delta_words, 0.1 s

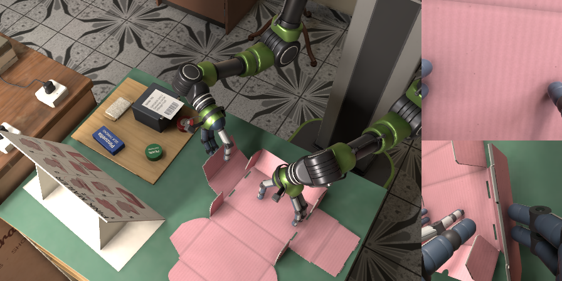R -12 1083 670, 21 82 -53, -61 53 58, 30, tips 0 -24 146, 12 23 147, -12 25 147. L 150 1170 541, -16 96 -22, -78 2 62, 109, tips 0 62 145, 12 -62 147, -12 -67 145. Base. Camera 1989, -3 83 55, 100 4 0

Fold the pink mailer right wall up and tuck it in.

R right 30 up 22 near 25 tipaway 1 cw 1 tipleft 4 close 2t500500500i500500499m500497500 L right 3 down 19 tipright 1 close 2t500500501i500500500m500504502 B500500500
